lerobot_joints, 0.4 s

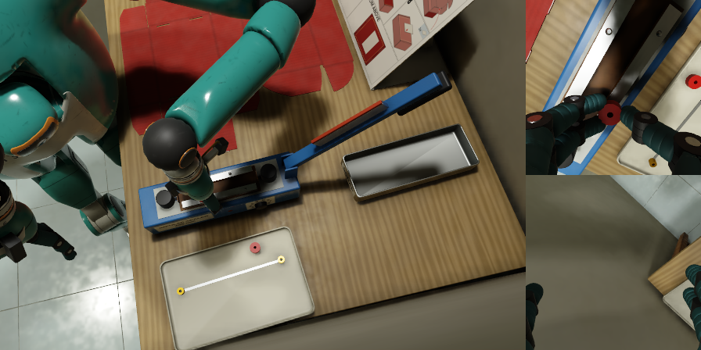R joints 121 41 -83 110 101 -107 -18, 391 -91 285, 20 -43 -88, -27 84 -48, 126, tips 0 -75 146, 12 74 147, -12 74 147. L joints 69 62 -57 124 -99 93 81, 375 184 106, 1 0 -100, 99 13 1, 11, tips 0 14 145, 12 -14 146, -12 -14 146. Torso joints 474. Base. Camera 643 172 829, -30 17 -94, 58 81 -5
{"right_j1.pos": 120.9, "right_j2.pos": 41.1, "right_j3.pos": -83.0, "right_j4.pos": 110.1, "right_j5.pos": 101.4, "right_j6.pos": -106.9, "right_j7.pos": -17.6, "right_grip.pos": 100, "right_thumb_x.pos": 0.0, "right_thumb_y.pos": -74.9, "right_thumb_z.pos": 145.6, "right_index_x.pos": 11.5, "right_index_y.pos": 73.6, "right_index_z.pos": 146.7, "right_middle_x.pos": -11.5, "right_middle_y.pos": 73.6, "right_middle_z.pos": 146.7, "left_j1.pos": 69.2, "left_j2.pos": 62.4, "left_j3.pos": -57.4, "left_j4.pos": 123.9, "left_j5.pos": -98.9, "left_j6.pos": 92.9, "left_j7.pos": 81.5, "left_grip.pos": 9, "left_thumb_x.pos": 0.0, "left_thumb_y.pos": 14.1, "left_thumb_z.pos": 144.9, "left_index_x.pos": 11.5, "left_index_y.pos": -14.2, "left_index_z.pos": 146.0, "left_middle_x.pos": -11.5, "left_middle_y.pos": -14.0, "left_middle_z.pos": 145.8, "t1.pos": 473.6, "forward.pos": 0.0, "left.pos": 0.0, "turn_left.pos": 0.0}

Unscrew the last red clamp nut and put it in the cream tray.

{"right_j1.pos": 120.9, "right_j2.pos": 41.1, "right_j3.pos": -83.0, "right_j4.pos": 110.2, "right_j5.pos": 101.3, "right_j6.pos": -106.8, "right_j7.pos": -17.6, "right_grip.pos": 100, "right_thumb_x.pos": 0.0, "right_thumb_y.pos": -74.9, "right_thumb_z.pos": 145.6, "right_index_x.pos": 11.5, "right_index_y.pos": 73.6, "right_index_z.pos": 146.7, "right_middle_x.pos": -11.5, "right_middle_y.pos": 73.6, "right_middle_z.pos": 146.8, "left_j1.pos": 69.9, "left_j2.pos": 62.3, "left_j3.pos": -57.1, "left_j4.pos": 123.7, "left_j5.pos": -98.2, "left_j6.pos": 93.4, "left_j7.pos": 81.1, "left_grip.pos": 0, "left_thumb_x.pos": 0.0, "left_thumb_y.pos": 4.6, "left_thumb_z.pos": 140.9, "left_index_x.pos": 11.5, "left_index_y.pos": -7.8, "left_index_z.pos": 143.8, "left_middle_x.pos": -11.5, "left_middle_y.pos": -8.1, "left_middle_z.pos": 143.7, "t1.pos": 473.6, "forward.pos": -0.1, "left.pos": 0.0, "turn_left.pos": 0.0}
